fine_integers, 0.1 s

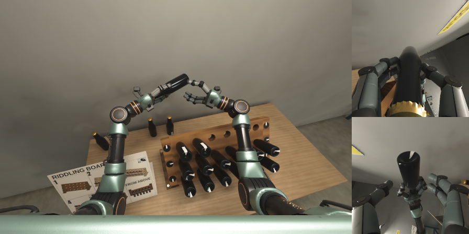R 609 -60 463, 42 90 13, 18 6 -98, 73, tips 0 -46 145, 12 44 147, -12 45 147. L 605 38 468, 60 -79 11, -41 -19 89, 44, tips 0 30 145, 12 -32 147, -12 -31 146. Base. Head 0 52. Camera 131 0 862, 62 0 -79, 0 -100 0
60853,-6039,46327,-14410,2146,-4768,7341,0,-4594,14536,1151,4441,14685,-1152,4474,14663,60468,3789,46752,15185,1472,8981,4400,0,2980,14498,1152,-3166,14657,-1151,-3094,14630,0,0,0,2,8996

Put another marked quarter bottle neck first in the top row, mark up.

60896,-6361,46319,-14377,2140,-4899,7399,0,-4561,14529,1151,4476,14686,-1152,4466,14662,60688,3462,46954,14379,3540,6417,2918,0,-314,13147,1152,-348,13760,-1152,-380,13756,19,8,2,-23,9001
